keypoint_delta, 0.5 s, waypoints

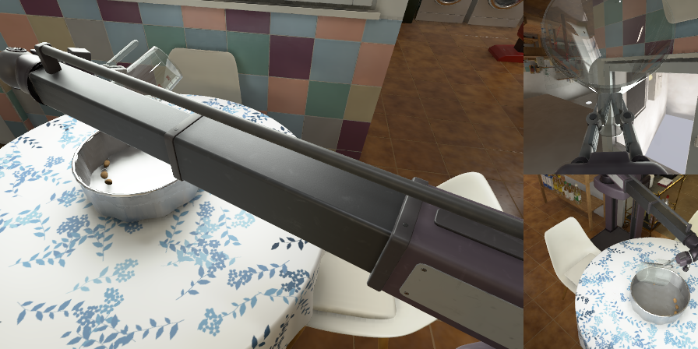R -326 346 703, 68 33 66, -70 1 71, 6. Camera 1435, 1 69 72, 100 -2 0

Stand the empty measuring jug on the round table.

R502503502494503503503503494
